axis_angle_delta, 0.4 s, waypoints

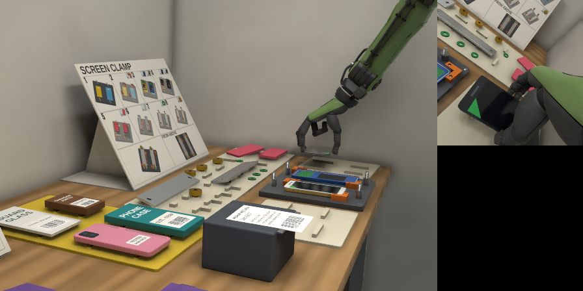R 51 -669 53, -2 3 -100, 76 -65 -3, 68, tips 15 6 124, 24 89 126, 6 89 125, -10 42 56. Base. Camera 812 574 345, -35 -91 -20, -94 35 4

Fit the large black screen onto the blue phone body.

position: 3.4 1.5 2.4; rotation: 0.78 0.58 0.24 4.1; gripper: 5.3; thumb: 0.0 1.2 0.0; index: -0.1 -0.5 0.0; middle: 0.0 -0.4 0.0; ring: 0.0 0.0 0.0
base: 0.0 0.0 0.0
